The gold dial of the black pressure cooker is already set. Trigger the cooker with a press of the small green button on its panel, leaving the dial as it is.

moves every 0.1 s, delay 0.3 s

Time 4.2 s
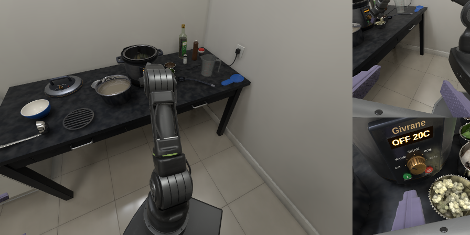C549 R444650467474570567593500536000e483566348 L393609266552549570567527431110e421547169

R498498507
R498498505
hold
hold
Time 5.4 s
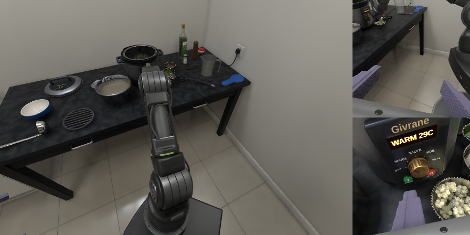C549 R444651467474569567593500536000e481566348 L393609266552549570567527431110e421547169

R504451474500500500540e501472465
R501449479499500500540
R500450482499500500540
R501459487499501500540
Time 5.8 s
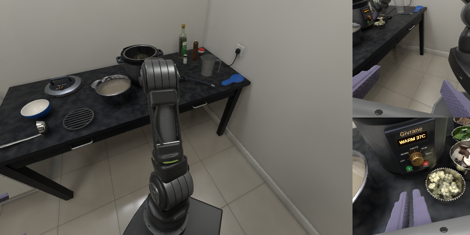C549 R448639453474569568593500536009e486550334 L393609266552549570567527431110e420547169

R501469490499501500540
R500480494500500499540
R500491497500500500540
R501498499500500500540
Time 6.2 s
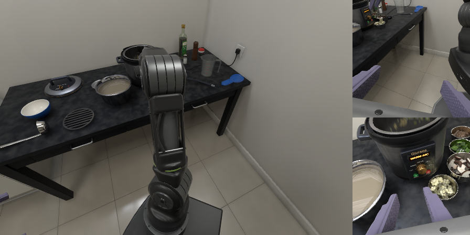C549 R449617444474569567593501536050e490541322 L393609266552549570567527431110e420547169

R502499500500500500533
hold
hold
hold
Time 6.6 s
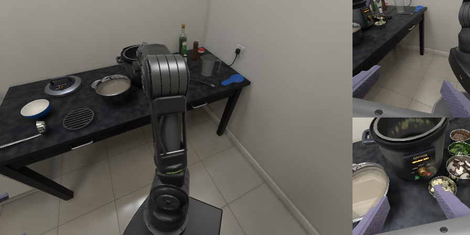C549 R448612443474569567593500536086e491540320 L393609266552549570567527431110e420547169

hold
hold
hold
hold
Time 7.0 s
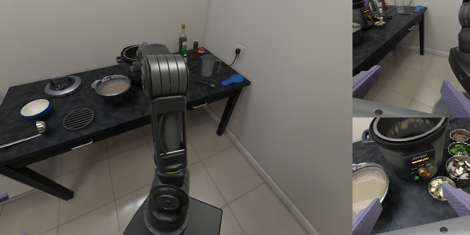C549 R449612443474569567593500536110e491540320 L393609266552549570567527431110e421547169

hold
hold
hold
hold
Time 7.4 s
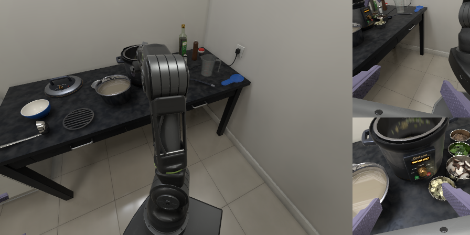C549 R449612443474569567593500536110e491540320 L393609266552549570567527431110e421547169

hold
hold
hold
hold
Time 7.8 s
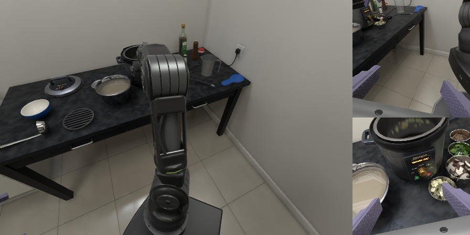C549 R449612443474569567593500536110e491540320 L393609266552549570567527431110e421547169

hold
hold
hold
hold
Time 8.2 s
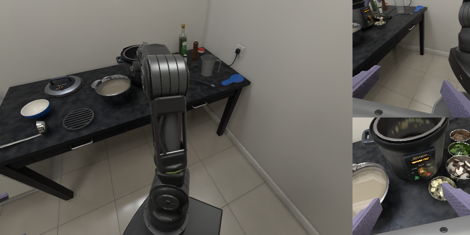C549 R449612443474569567593500536110e491540320 L393609266552549570567527431110e421547169

done
